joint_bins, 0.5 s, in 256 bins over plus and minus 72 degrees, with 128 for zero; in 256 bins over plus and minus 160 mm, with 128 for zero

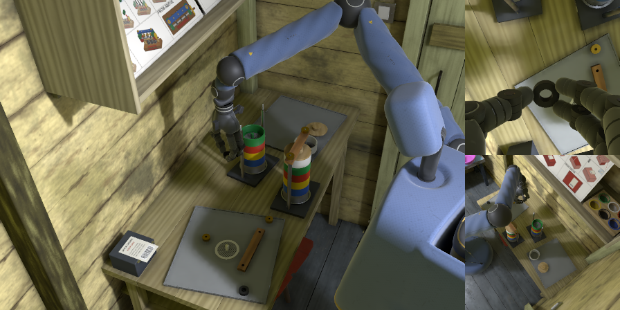R joints 125 17 -115 101 -69 29 -4, 743 15 283, 1 1 -100, -100 6 -1, 24, tips 0 -22 176, 15 25 178, -15 24 178. Torso joints 636. Base. Camera -272 932 1432, 56 -52 -65, -71 -70 -5

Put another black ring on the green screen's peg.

136 138 116 122 126 135 132 16 128 128 128 128 128 128 128 128 128 128 128 128 128
